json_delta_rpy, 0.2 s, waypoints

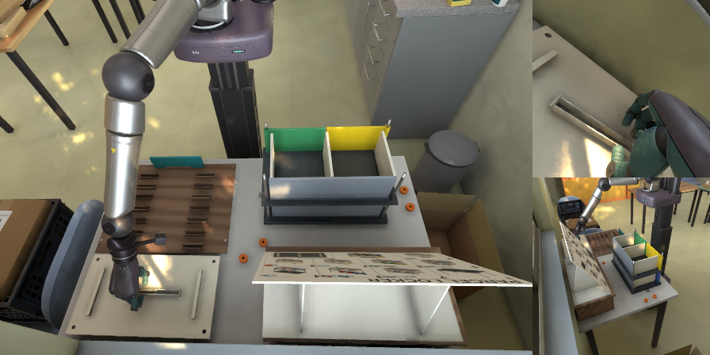R 697 -188 41, 0 0 -100, 100 0 0, 16, tips 17 25 106, 17 69 108, 6 43 75, -10 40 67, -21 39 59. Base. Camera 921 216 917, -57 -7 -82, -3 100 -6

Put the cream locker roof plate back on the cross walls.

{"arm": {"position": {"x": 0.5, "y": 0.2, "z": -13.3}, "rotation": {"roll": -0.3, "pitch": -0.1, "yaw": -0.3}, "thumb": {"thumb_x": -0.1, "thumb_y": -0.9, "thumb_z": -0.3}, "index": {"index_x": 0.0, "index_y": -0.7, "index_z": -0.3}, "middle": {"middle_x": 0.0, "middle_y": 0.0, "middle_z": 0.1}, "ring": {"ring_x": 0.0, "ring_y": 0.0, "ring_z": 0.1}, "little": {"little_x": 0.6, "little_y": 0.0, "little_z": 0.4}}, "base": {"forward": 0.0, "left": 0.1, "turn_left": 0.0}}
